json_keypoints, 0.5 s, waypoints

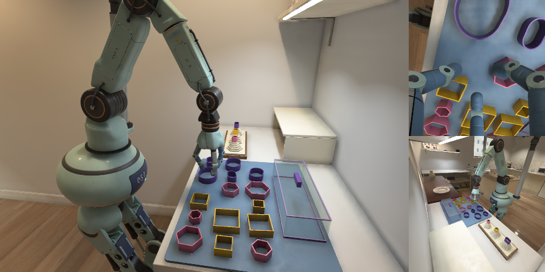R 369 -27 103, 0 1 -100, 99 -13 0, 45, tips 0 -30 147, 27 15 146, -26 15 146. Base. Camera 476 -740 525, -16 91 -38, 99 17 -2
{"arm": {"points": [369.6, -28.1, 223.4, 337.3, -22.9, 103.5, 401.7, -31.6, 103.3], "thumb": [0.0, -30.1, 146.7], "index": [26.7, 15.3, 146.4], "middle": [-26.5, 15.2, 146.4]}, "base": [0.0, 0.0, 0.000]}

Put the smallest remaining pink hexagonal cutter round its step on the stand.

{"arm": {"points": [345.3, -187.8, 198.2, 312.5, -181.9, 78.3, 376.9, -193.4, 78.0], "thumb": [0.0, -30.3, 146.7], "index": [27.0, 15.1, 146.3], "middle": [-26.5, 14.6, 146.4]}, "base": [-0.2, -0.1, 0.000]}
